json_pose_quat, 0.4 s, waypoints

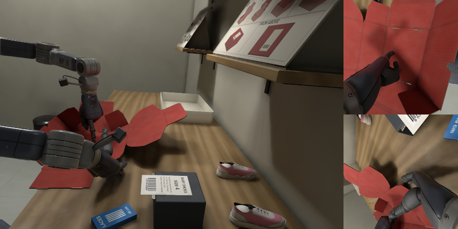R 641 -281 879, 21 98 -1, 44 -11 -89, 96, tips 15 -12 123, 21 106 124, 4 106 125, -13 107 122, -28 104 102. L 529 16 846, -36 46 -81, -50 64 58, 0, tips 27 -84 88, 27 -144 96, 5 -40 64, -10 -38 59, -24 -37 55. Base. Camera 605 -909 1193, 30 91 -30, 95 -28 9
{"right": {"position": [0.641, -0.281, 0.879], "rotation": [0.661, -0.706, -0.092, -0.237], "gripper": 0.096, "thumb": [0.015, -0.012, 0.123], "index": [0.021, 0.106, 0.124], "middle": [0.004, 0.106, 0.125], "ring": [-0.013, 0.107, 0.122], "little": [-0.028, 0.104, 0.102]}, "left": {"position": [0.529, 0.016, 0.846], "rotation": [0.102, 0.310, -0.900, -0.290], "gripper": 0.000, "thumb": [0.027, -0.084, 0.088], "index": [0.027, -0.144, 0.096], "middle": [0.005, -0.040, 0.064], "ring": [-0.010, -0.038, 0.059], "little": [-0.024, -0.037, 0.055]}, "base": [0.000, 0.000, 0.000]}

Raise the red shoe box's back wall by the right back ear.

{"right": {"position": [0.650, -0.246, 0.878], "rotation": [0.662, -0.705, -0.094, -0.234]}, "left": {"position": [0.528, 0.019, 0.842], "rotation": [0.106, 0.309, -0.894, -0.307], "thumb": [0.027, -0.084, 0.087], "index": [0.026, -0.140, 0.101], "little": [-0.023, -0.037, 0.055]}}
